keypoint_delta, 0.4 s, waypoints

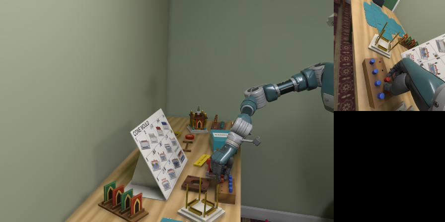R 244 556 1144, 1 100 0, -83 1 -56, 7, tips 15 31 124, 15 62 126, 6 43 74, -10 40 66, -21 39 60. Base. Camera 617, 1 24 97, 100 -3 0

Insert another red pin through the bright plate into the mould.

R500502500494500496505500504t501509498i501490497m500500497r500500497l501500497 B500500500
